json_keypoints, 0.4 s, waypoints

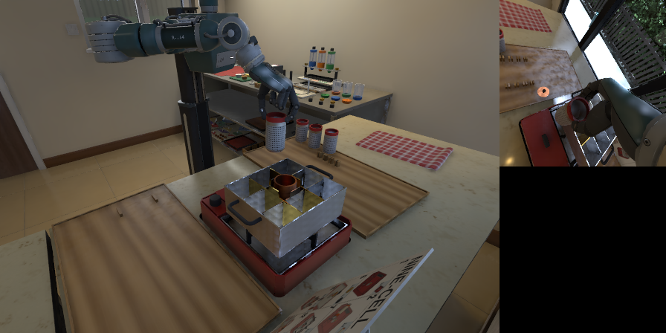R 525 -326 1042, -1 0 -100, 95 32 -1, 46, tips 15 15 124, 24 77 126, 7 76 125, -10 42 56, -22 42 51. Base. Camera 831 -929 1277, -47 72 -50, 84 54 -2
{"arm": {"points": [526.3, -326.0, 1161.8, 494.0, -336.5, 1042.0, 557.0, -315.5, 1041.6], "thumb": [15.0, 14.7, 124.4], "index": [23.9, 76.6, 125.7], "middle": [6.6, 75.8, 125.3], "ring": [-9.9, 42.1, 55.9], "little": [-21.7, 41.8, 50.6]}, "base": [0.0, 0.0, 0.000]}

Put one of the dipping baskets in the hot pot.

{"arm": {"points": [595.5, -436.0, 1234.6, 568.5, -433.7, 1114.9, 619.9, -440.1, 1114.4], "thumb": [16.9, 39.9, 119.2], "index": [22.4, 62.4, 123.4], "middle": [6.3, 63.6, 122.1], "ring": [-10.5, 41.6, 56.5], "little": [-21.3, 41.8, 50.5]}}
